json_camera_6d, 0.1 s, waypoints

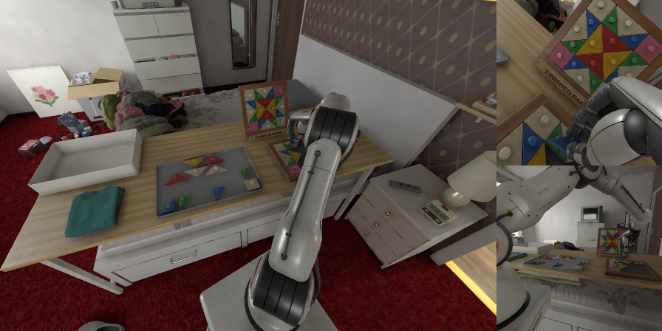R 250 -152 1031, -4 67 74, -49 -66 57, 6, tips 21 52 177, 34 79 178, 9 80 178, -14 59 86, -30 57 78. Base. Camera 728, 0 -69 -72
{"arm": {"position": [0.250, -0.152, 1.031], "rotation": [-0.870, 0.342, -0.354, -0.491, -0.657, 0.571], "gripper": 0.006, "thumb": [0.021, 0.052, 0.177], "index": [0.034, 0.079, 0.178], "middle": [0.009, 0.080, 0.178], "ring": [-0.014, 0.059, 0.086], "little": [-0.030, 0.057, 0.078]}, "base": [0.000, 0.000, 0.000]}

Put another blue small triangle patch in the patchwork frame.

{"arm": {"position": [0.305, -0.161, 1.061], "rotation": [-0.940, 0.246, -0.236, -0.340, -0.711, 0.616], "gripper": 0.000, "thumb": [0.022, 0.057, 0.175], "index": [0.033, 0.076, 0.177], "middle": [0.009, 0.077, 0.177], "ring": [-0.014, 0.059, 0.086], "little": [-0.030, 0.057, 0.078]}, "base": [0.000, 0.000, 0.000]}
